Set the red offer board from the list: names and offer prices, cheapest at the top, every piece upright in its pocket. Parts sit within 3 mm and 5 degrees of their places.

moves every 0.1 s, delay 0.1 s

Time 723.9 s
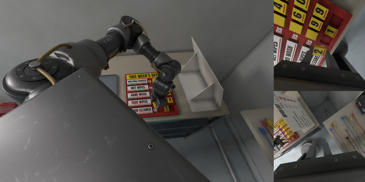C557 R647565288503596529595506471020e629504208 L532665327500600500521500402039e493571366 E544558

L517512494500511499500
L509514497500508499500
L503513499
L500510500
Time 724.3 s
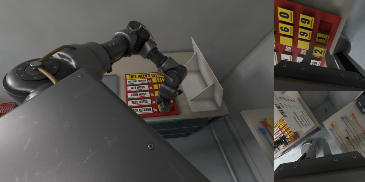C557 R647565288503596529595506471020e629504208 L537670326500600500508500400039e497575363 E544558

L500505500
hold
hold
hold
hold
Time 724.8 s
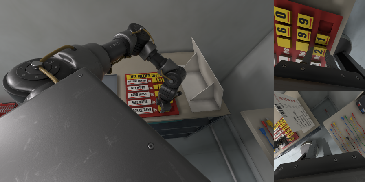C557 R647565288503596529595506471020e629504208 L537672326501600500509500400039e497576363 E544558

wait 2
L499502500
L499504500501501500500
L499505500
L500505499
L500505499
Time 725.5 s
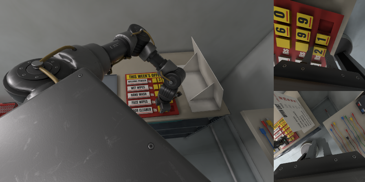C557 R647565288503596529595506471020e629504208 L536674326500600501508501400039e497577363 E544558

L500505500
L500503500
hold
hold
L500501500500500500510
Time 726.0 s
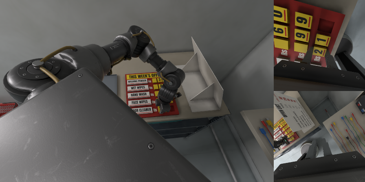C557 R647565288503596529596506471020e629504208 L536675326500600501508501400039e497578362 E544558

L500501500500500500509
hold
hold
L499494500
L499484500
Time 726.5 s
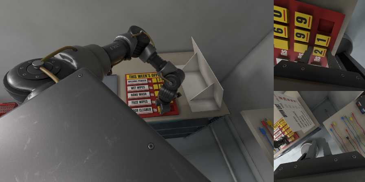C557 R647565288503596529595506471020e629504208 L536675326500600501508501400048e497578362 E544558

L491477503
L478476506500501500500
L462481510500502500500
L451487512500503500500
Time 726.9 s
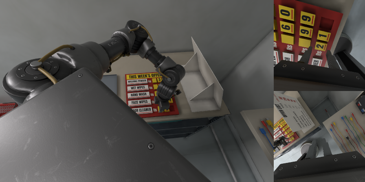C557 R647565288503596529595506471020e628504208 L531666327501600501507501400048e490572368 E544558

L444493512499503501500
L442496511499503501500e448493515
L443498509500503500500e447495511
L443499507500503500500e444497508
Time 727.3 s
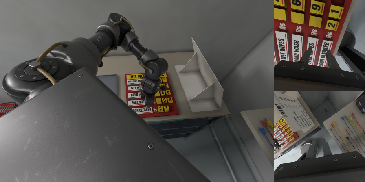C557 R647565288503596529596506471020e629504208 L506664332501600501502501400048e470569374 E544558

L443500505500503500500e441498505
L442500504500503500500
L442501502500503500500
L441501500500503501500
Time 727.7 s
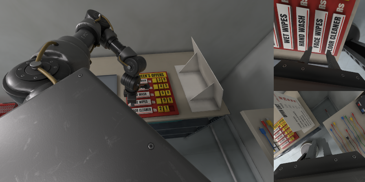C557 R647565288503596529596506471020e629504208 L486664334501600501498501400048e445569375 E544558

L442500499500503501500
L442500497
L442500494500502500500
L443500493500503500500
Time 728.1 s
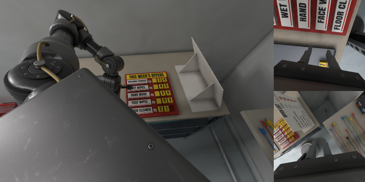C557 R647565288503596529596506471020e629504208 L460664333500600501494501400048e416566368 E544558

L443500492500503500500
L442500490499503500500
L443500488500503500500
L444501486500503500500
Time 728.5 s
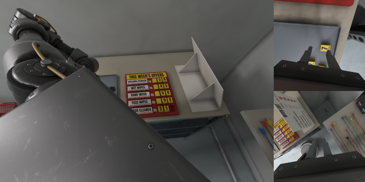C557 R647565288503596529596506471020e629504208 L437664330500600500490500400048e391556352 E544558

L448503486500503500500
L453506486500503499500
L463510489
L473513492500502500500e499494498
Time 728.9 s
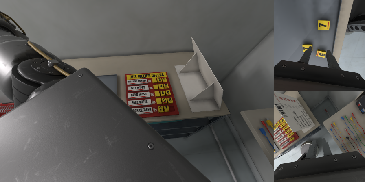C557 R647565288503596529596506471020e629504208 L420666325500600500487500401048e380546341 E544558

L486513495e507503508
L494512498e508507510
L499508499e505506506
Le503503503
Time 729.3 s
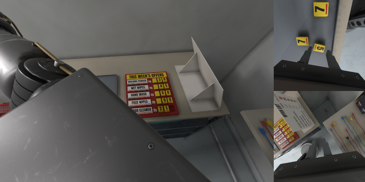C557 R647565288503596529595506471020e629504208 L414671323500600500486500401048e382548344 E544558

hold
L500500500
hold
hold
